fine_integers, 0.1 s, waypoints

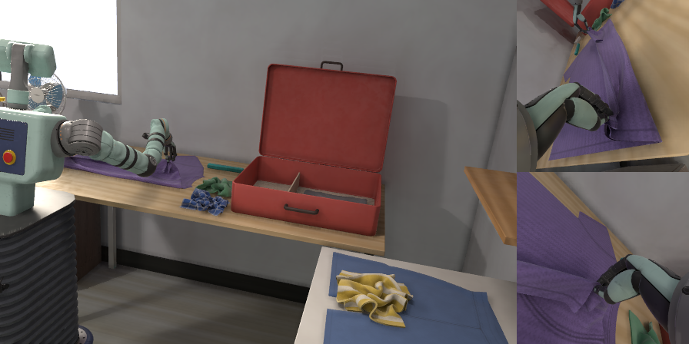R 700 -266 81, -1 0 -100, 98 -18 -1, 0, tips 13 37 102, 15 49 105, 3 47 104. L 649 240 58, 0 0 -100, -37 93 0, 0, tips 10 -40 101, 19 -41 104, 3 -47 105. Base. Camera -1260 -1137 748, 93 21 -31, 24 -97 8
70041,-26571,8141,-24051,-20145,68,0,1331,3694,10182,1500,4912,10473,273,4690,10413,64925,23973,5773,5910,-30833,-8,0,979,-3995,10114,1862,-4093,10390,338,-4707,10530,0,0,0

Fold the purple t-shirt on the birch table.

71618,-26688,5641,-24037,-20153,5,0,1634,5783,9080,1669,3085,9646,360,3933,10025,65895,24219,4273,5977,-30833,2,0,1590,-5930,9033,1588,-2742,9667,399,-3712,10006,-5,0,-3
